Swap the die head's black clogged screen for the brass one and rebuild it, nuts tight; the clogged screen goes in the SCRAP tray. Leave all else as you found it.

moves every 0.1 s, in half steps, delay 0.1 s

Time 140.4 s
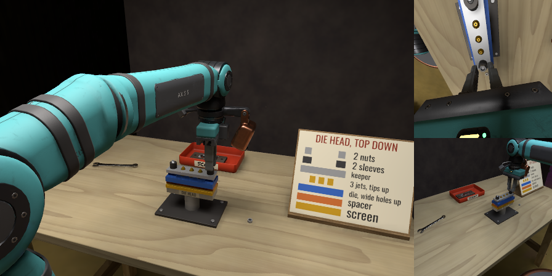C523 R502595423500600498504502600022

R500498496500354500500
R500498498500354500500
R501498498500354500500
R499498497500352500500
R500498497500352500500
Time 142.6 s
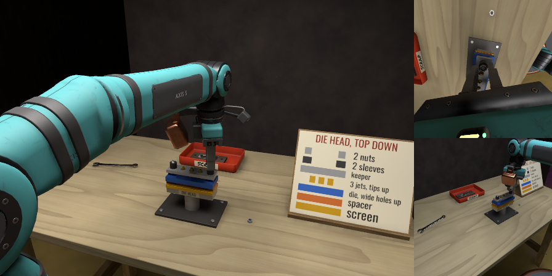C523 R502595423500600502509502400022

hold
hold
hold
R498498498500510500500
R498498498500548500500
R500498498500592500500
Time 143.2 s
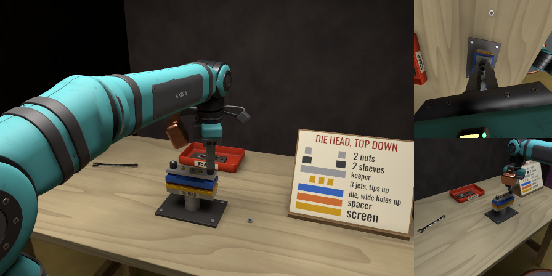C523 R502595423501600502507501400012

R500498498500624500500
R500498498500636500500
R499498498500638500500
R499498498500640500500
R500498497502640499500
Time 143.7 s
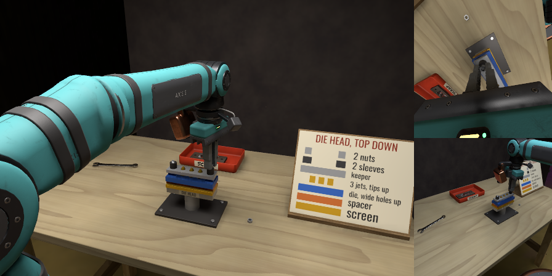C523 R502595423501600500428501430012

R500498497501640498500
R499498497501640498500
R501498498500644500500
R500498498500646498500
R500498498500646498500
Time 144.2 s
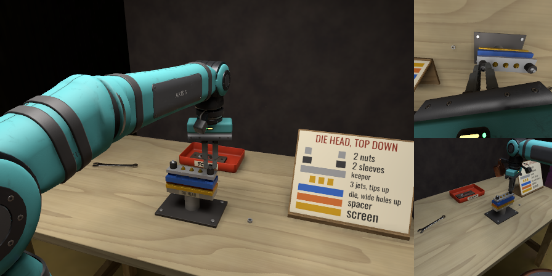C523 R502595423501600499403501524012

R499498498499646498500
R501498497499646498500
R500498497499646499500
R499498497498646499500
R499498497498646499500
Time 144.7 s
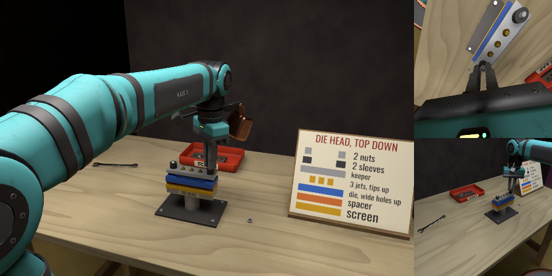C523 R502595423499600499472501596012

R500498498498646500500
R500498496498648500500
R499498496498646500500
R498498496498614501500
R499498496499568498500
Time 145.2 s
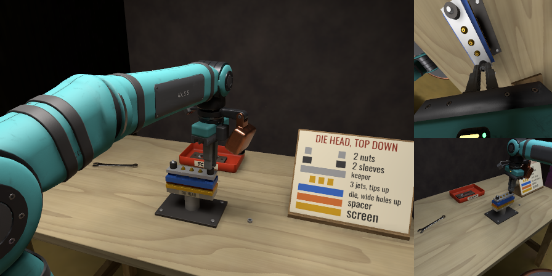C523 R502595423498600500569501572012

hold
hold
hold
hold
R500498497499498502510
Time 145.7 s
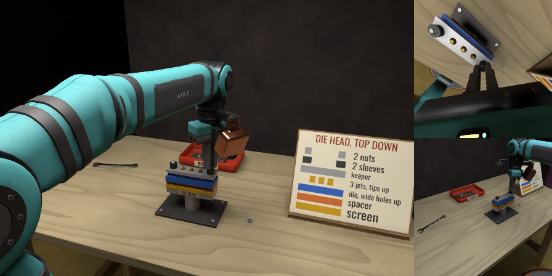C523 R502595423499600500582501557012

hold
hold
hold
R500498497498486499500
R500498497501444498500
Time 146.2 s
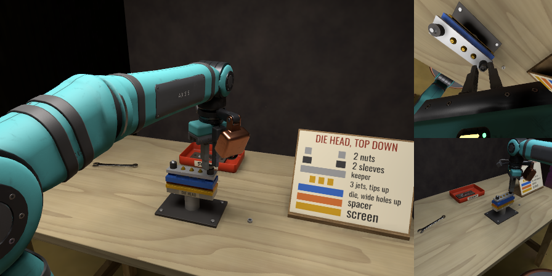C523 R502595423498600499581502559022

R500498497501400498500
R500498497500368500500
R500498497500356500500
R499498498500354500500
R499498496500354500500
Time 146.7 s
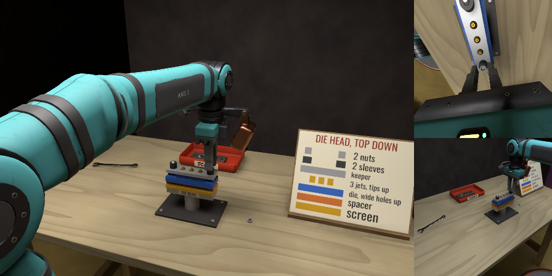C523 R502596423499600498510502599022

R498496496500354500500
R500496498500354500500
R501496498500354500500
R501498498502354501500
R500498497501354501500
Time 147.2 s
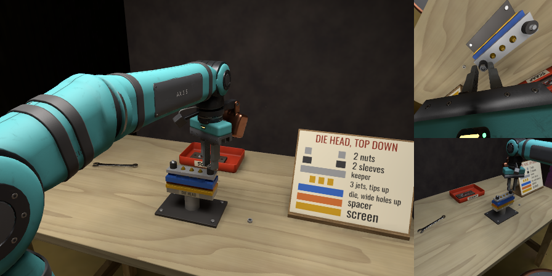C523 R502595423501600498419502559022

R499498498501354502500
R499498498500356500500
R500498500500358500500
R500498498500360500500
R500498498500360500500
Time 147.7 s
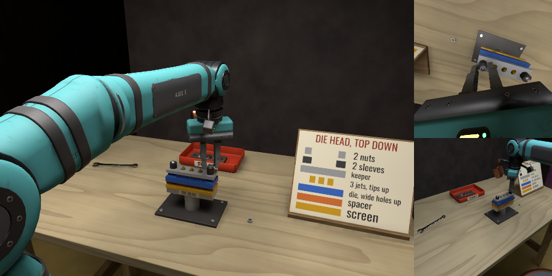C523 R502595423502600500408502461022

R499498497500360500500
R498498499500360500500
R499496499500360500500
R499496498500364500500
R499496498500396500500
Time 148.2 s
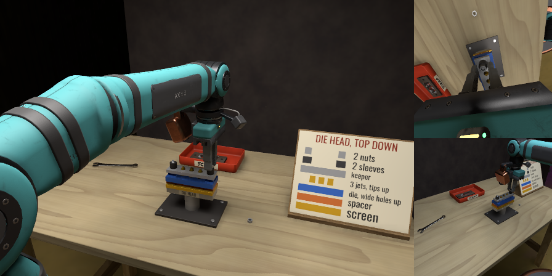C523 R502595423501600502483502402022

R500498498500440502500
hold
hold
hold
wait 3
R498498498
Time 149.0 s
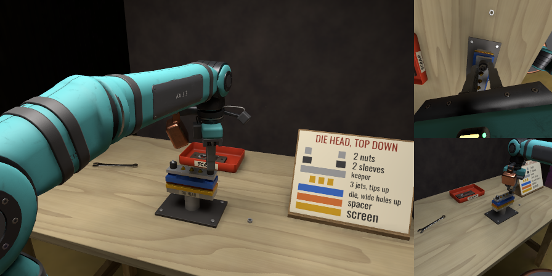C523 R502595423500600502509502400022

hold
hold
R498498498500500500478
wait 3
R498498498500516498500
R498498498500556498500
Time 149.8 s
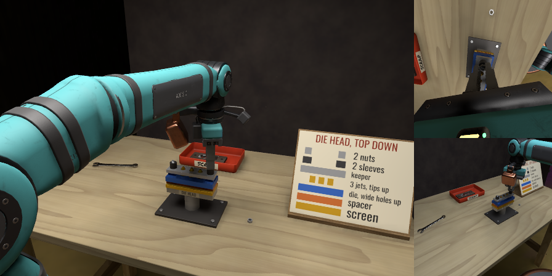C523 R502595423500600502509502400012

R498498498500598500500
R500498498500628500500
R499498496500638500500
R499498496500640500500
R500498496500638500500
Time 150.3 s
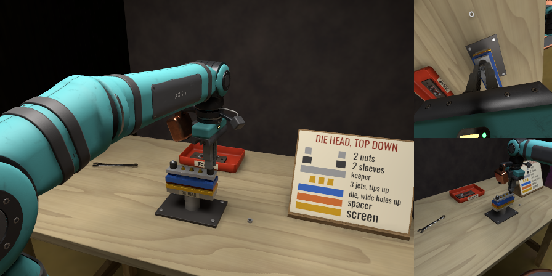C523 R502595423501600501440501420012

R499498496500638500500
R498498496500640500500
R500498496500642500500
R499498496500644500500
R498498496500646500500
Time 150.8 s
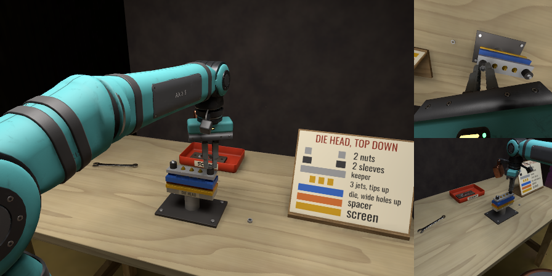C523 R502595423501600499400501507012

R499498496500646500500
R498498496500646500500
R498498497500646500500
R499498496500646500500
R498498496498648499500
